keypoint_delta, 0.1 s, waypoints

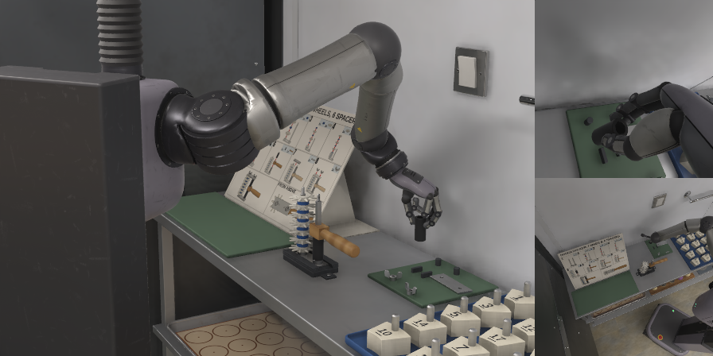R 300 489 1509, 8 99 15, 90 0 -43, 14, tips 13 24 105, 20 50 105, 5 51 106, -8 36 47. Base. Camera 593, 0 26 97, 100 0 0

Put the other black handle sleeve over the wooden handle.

R459466492508501492485501508t501513496i499495498m500493497r500500500 B500501500
